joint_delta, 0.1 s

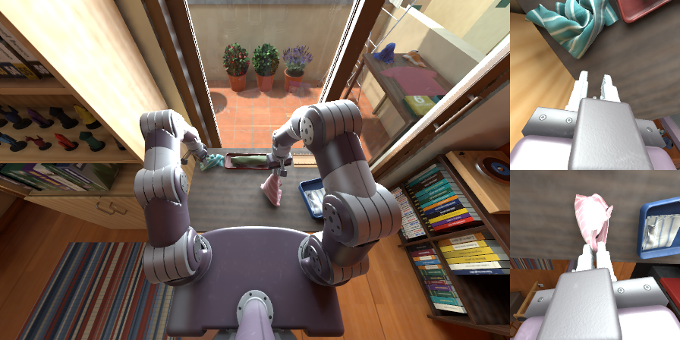R joints -14 18 39 91 0 33 0, 423 -98 230, -1 0 -100, 24 -97 0, 11. L joints 11 58 9 80 2 28 -52, 546 282 140, 9 0 -100, -64 -77 -6, 26. Torso joints 832. Base. Head 0 57. Camera 13 1 894, 54 0 -84, 0 -100 0

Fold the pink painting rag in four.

R476517511495503476521497 B500500500 E499500
